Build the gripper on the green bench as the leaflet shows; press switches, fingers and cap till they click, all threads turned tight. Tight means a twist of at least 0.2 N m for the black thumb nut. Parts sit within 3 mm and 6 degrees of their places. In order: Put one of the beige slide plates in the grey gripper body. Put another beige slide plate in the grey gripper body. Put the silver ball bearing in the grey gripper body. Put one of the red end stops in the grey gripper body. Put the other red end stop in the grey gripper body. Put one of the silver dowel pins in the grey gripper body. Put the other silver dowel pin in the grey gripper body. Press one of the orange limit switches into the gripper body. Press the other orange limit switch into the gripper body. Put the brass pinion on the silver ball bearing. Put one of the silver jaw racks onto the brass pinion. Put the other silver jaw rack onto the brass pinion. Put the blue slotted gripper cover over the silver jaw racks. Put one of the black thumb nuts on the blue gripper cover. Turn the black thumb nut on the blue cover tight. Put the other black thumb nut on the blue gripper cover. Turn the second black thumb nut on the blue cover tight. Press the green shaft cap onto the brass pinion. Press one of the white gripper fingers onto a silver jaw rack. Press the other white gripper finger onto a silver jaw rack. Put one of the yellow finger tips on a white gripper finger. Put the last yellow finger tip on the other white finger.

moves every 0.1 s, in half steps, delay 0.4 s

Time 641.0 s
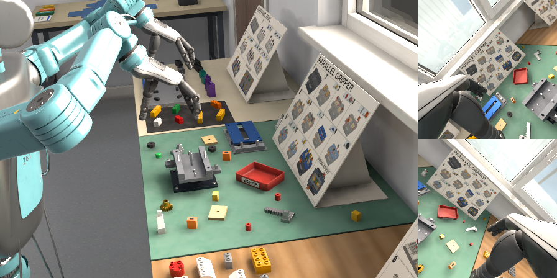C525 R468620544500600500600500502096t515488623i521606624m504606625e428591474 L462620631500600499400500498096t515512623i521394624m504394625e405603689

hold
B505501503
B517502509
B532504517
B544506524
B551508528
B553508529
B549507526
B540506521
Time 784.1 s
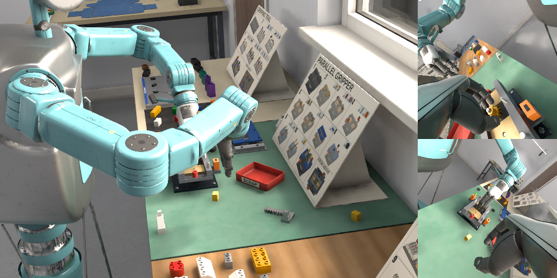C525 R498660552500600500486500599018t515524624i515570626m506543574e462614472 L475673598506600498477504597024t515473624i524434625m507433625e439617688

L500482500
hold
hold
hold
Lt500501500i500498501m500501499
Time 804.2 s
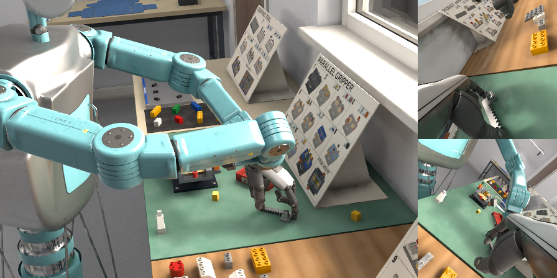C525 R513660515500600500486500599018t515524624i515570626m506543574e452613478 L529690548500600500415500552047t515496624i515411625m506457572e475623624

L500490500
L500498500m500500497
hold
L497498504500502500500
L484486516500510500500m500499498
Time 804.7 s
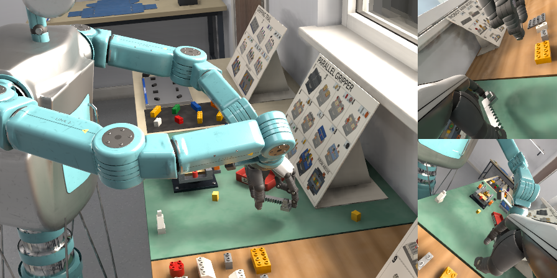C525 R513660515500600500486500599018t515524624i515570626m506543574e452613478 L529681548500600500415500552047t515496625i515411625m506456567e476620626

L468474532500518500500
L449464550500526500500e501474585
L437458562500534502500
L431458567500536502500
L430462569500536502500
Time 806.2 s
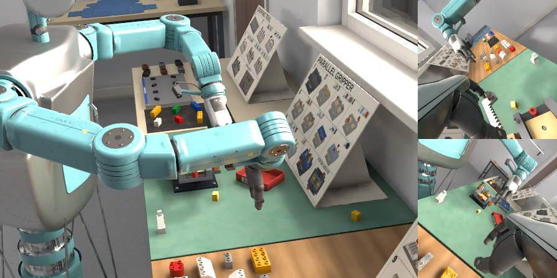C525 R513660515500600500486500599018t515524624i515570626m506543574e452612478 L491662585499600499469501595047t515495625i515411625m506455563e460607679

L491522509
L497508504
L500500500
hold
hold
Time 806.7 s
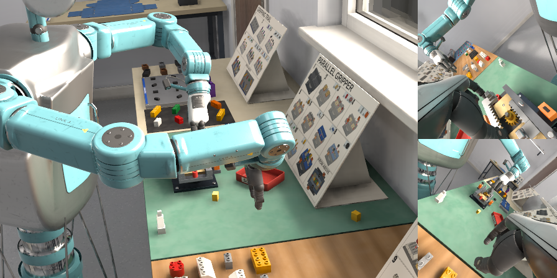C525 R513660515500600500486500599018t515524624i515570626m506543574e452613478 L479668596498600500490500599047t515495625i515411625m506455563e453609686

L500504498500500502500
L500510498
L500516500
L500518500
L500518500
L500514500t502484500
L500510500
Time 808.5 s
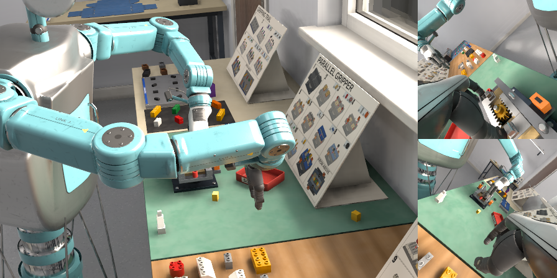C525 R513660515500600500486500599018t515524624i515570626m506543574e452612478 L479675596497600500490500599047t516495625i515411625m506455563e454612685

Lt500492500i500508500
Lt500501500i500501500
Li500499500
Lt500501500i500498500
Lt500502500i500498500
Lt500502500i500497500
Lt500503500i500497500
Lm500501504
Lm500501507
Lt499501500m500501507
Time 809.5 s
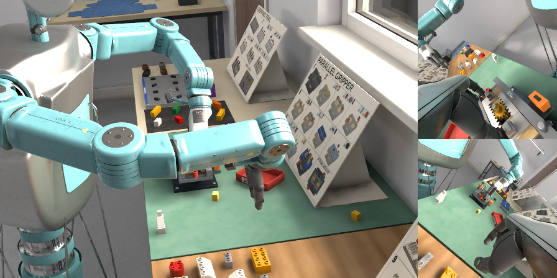C525 R513660515500600500486500599018t515524624i515570626m506543574e452612478 L479676596497600500491500600053t516499625i515406625m506455563e454613685

L500494500m500500506
L500484500m500500504
L500470500m500500503
L500460500e499478506
L500456500
L500460500
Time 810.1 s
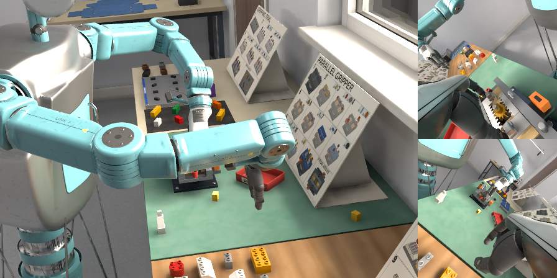C525 R513660515500600500486500599018t515524624i515570626m506543574e452612478 L479675596496600500491500600055t515501625i515406625m506457572e454612685

L500472500
L500488500
hold
hold
hold
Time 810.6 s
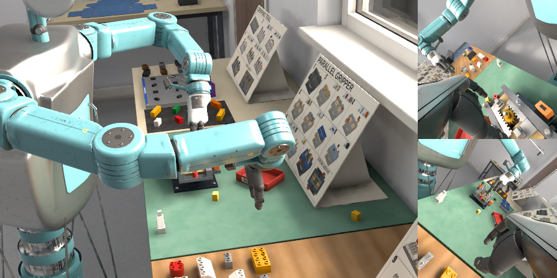C525 R513660515500600500486500599018t515524624i515570626m506543574e452613478 L479665596497600500491500600055t515501625i515406625m506457574e453608686

Li500499500m500500501
Lt500502500i502496500m499499512
Lt500506500i505493500m498490532
Lt500509499i506492499m499462547
Lt500508498i507493499m501440538
Lm502454519
Lm502473502
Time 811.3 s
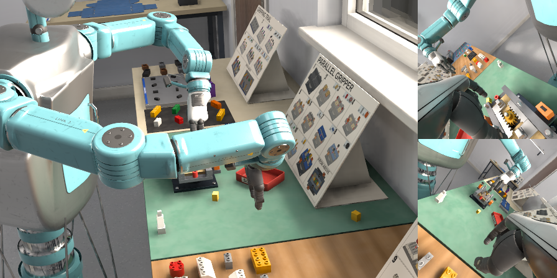C525 R513660515500600500486500599018t515524624i515570626m506543574e452613478 L479665596497600500491500600060t515504625i517401625m506456587e453608686

Lm501488499
Lt500501500m500492500
hold
hold
hold
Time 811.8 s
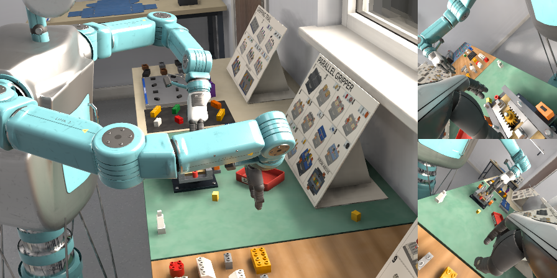C525 R513660515500600500486500599018t515524624i515570626m506543574e452613478 L479665596497600500491500600096t515512623i524394624m507398625e453608686

R498500498 L500500498 B500500501
R497500492500502500500 L501500494500502500500 B500500503
R496500487 L503500490 B500500506
R492500483500504500500 L504500486500504500500 B500500509
R489500476500506500500 L502500482500506500500 B500500511
R488500472500506500500 L503500478500506500500 B500500513
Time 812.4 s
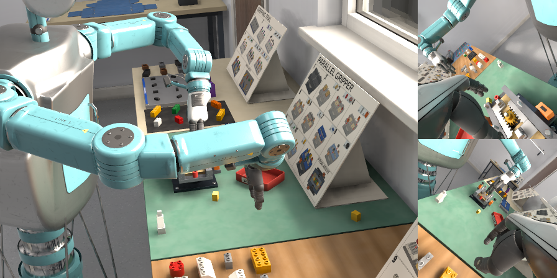C525 R513660515500600500486500599018t515524624i515570626m506543574e452613478 L479665596497600500491500600096t515512623i524394624m506393625e454608686

R488500468500506500500 L505500476500506500500 B500500515
R486500466500506500500 L505500474500506500500 B500500517
R483500461500508500500 L506500471500508500500 B500500519
R481500459500508500500 L506500469500508500500 B500500520
R481500457500508500500 L506500467500508500500 B500500521
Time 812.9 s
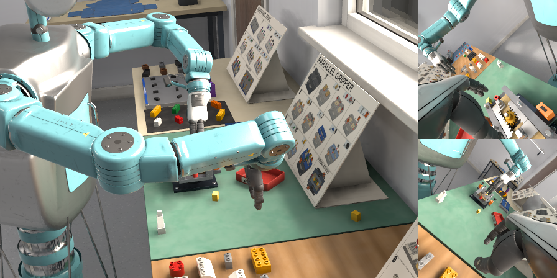C525 R513660515500600500486500599018t515524624i515570626m506543574e452614474 L479665596496600500491500600096t515512623i524394624m506393625e453608685

R482500455500510500500 L506500467500510500500 B500500522
R480500453500510500500 L507500465500510500500e526498471 B500500522
R478500453500510502500 L505500464500510500500e526496469 B500500522
R480500455502508502500 L507500465500508500500 B500500522
R481500457502508500500 L507500465498508500500 B500500522
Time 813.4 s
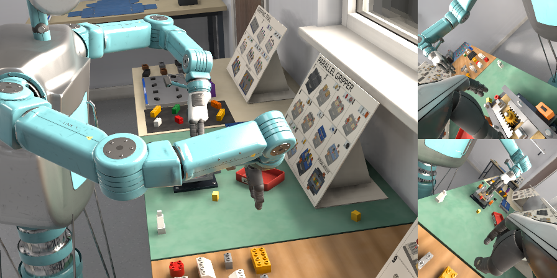C525 R513660515500600500486501599018t515524624i515570626m506543574e454615470 L479665596496600500491500600096t515512623i524394624m506393625e451610684

R481500457500508500500e469492462 L506500467498508500500 B500500522
R481500457500508500500 L506500469500508500500 B500500520
R483500461500508500500 L506500471500508498500 B500500519
R485500464500508500500 L506500473500508498500 B500500517
R486500468500508500500 L503500476500508500500 B500500515
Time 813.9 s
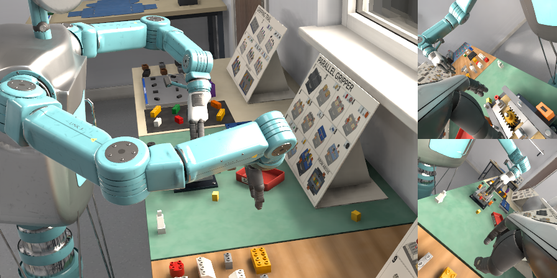C525 R513660515500600500486500599018t515524624i515570626m506543574e455614467 L479665596496600499490500600096t515512623i524394624m506393625e448610683

R490500472500506500500 L505500480500506500500 B500500513
R491500477500504500500 L504500482500504500500 B500500511
R492500483 L502500486500502500500 B500500509
R494500487500502502500 L501500490500502500500 B500500507
R497500492 L501500494500502500500 B500500504
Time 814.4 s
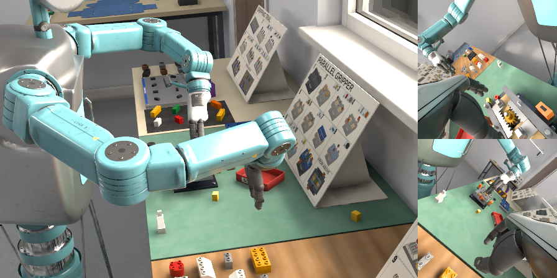C525 R513660515500600500486500599018t515524624i515570626m506543574e455614465 L479665596496600500491500600096t515512623i524394624m506393625e446611682

R499500496500502500500
hold
hold
hold
hold
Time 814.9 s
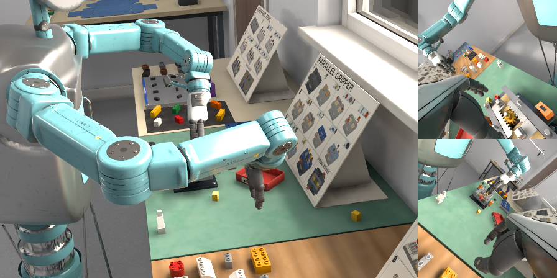C525 R513660515500600500486500599018t515524624i515570626m506543574e456613465 L479665596496600500491500600096t515512623i524394624m506393625e445611681

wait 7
L507484511500492500500t500498501i500502501m500502500
L513468524500484500500t500499500i500501500m500501500
L519470539500474500500
L522482547500466500500
L525490552500464498500i500499500
L525496554500464498500
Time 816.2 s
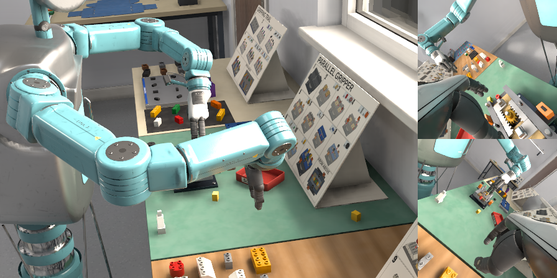C525 R513660515500600500486500599018t515524624i515570626m506543574e455613465 L481661599496600500485500599096t515512623i524396625m506394625e443609683

L525500554500462498500
L525504554500462500500
L527506552498464500500e475492523
L527508552500464498500
L527508554500462498500
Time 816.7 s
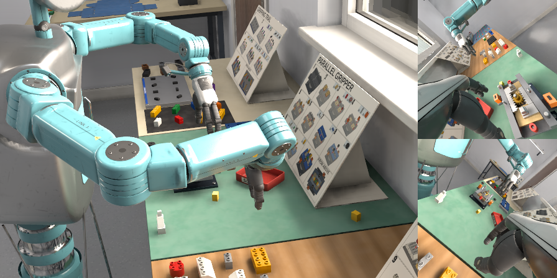C525 R513660515500600500486500599018t515524624i515570626m506543574e455613465 L487659612498600499454500589096t515511623i524395624m506394625e436607692

L525508554500462498500
L525512554502462498500
L525512552502464498500
L525514552500464498500
L527516554500462498500
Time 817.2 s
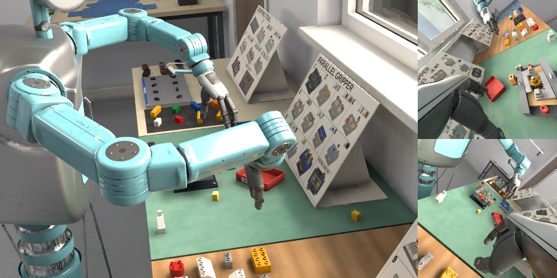C525 R513660515500600500486500599018t515524624i515570626m506543574e455613465 L494661627499600497426501567096t515511623i524395625m506394625e429606698

L527518554500462500500
L527518552502464500500
L525520552502464498500
L525522554502462498500e498506500
L525526554500462498500e500508498
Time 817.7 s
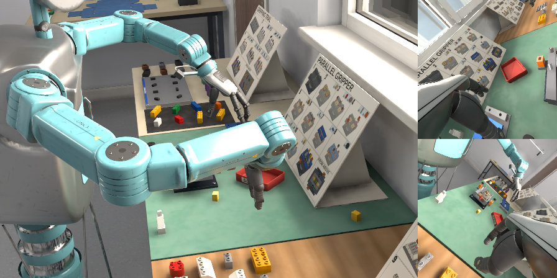C525 R513660515500600500486500599018t515524624i515570626m506543574e455613465 L501665641501600498407501538096t515511623i524395625m506394625e425608700

L525530552500464498500e507508495
L526536550502464498500e507516493
L524538546502466498500
L518540535502476500500
L511538522502486500500
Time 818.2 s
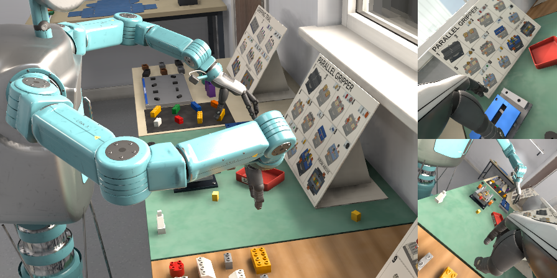C525 R513660515500600500486500599018t515524624i515570626m506543574e455613465 L508671655502600499400502504096t515511623i524395625m506394625e425610700

L505524511500492498500
hold
L500500500500500500500
hold
hold
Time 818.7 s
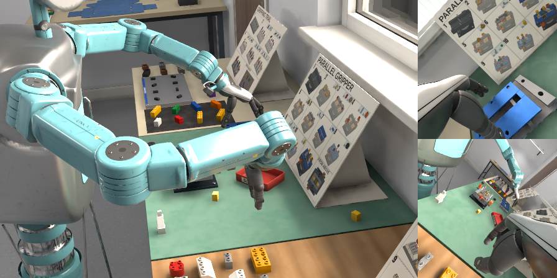C525 R513660515500600500486500599018t515524624i515570626m506543574e455613465 L513681663502600500401503485096t515511623i524395625m506394625e427615698

L500516500
L500530500
L500532500
L498526500
L498514500
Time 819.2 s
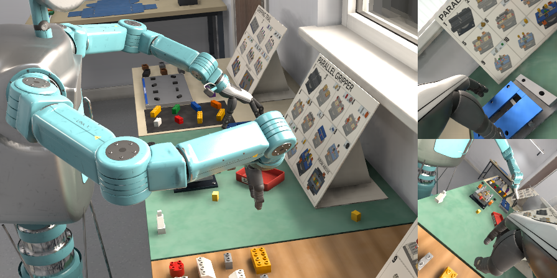C525 R513660515500600500486500599018t515524624i515570626m506543574e455613465 L513682663502600500401503484096t515511623i524395625m506394625e427615697

L500504500
hold
hold
Lt500494502i500503501m500503500
Lt500492502i500505501m500505500
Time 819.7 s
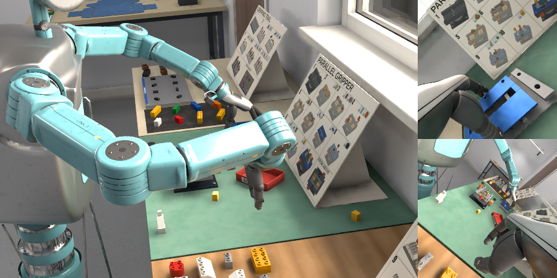C525 R513660515500600500486500599018t515524624i515570626m506543574e455613465 L513687663503600500401503484096t515511623i524395625m506394625e428618697

Lt500493501m500505500
Li500504500m500505500
Lt500502500i500504500m500505500
Li500499500m500505500
Lt500497501i500502500m500502500
Lt500485503i499507501m500505500
Lt500475503i499513502m500511500
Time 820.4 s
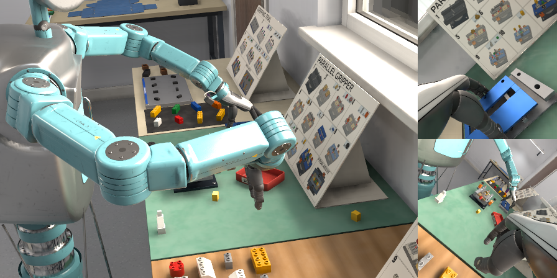C525 R513660515500600500486500599018t515524624i515570626m506543574e455613465 L512687663502600500401502485090t515506624i524400625m506400625e428618697

Lt500474503i499512502m500513500
L500498500t501474501i499514501m500515499
L500484500
L500468500
L502458500m500514500
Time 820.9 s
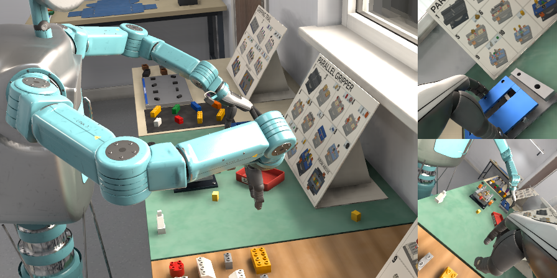C525 R513660515500600500486500599018t515524624i515570626m506543574e455613465 L512687663502600500401502485085t515503625i524403626m506403625e428618697

L502458500
L500472500
hold
hold
hold
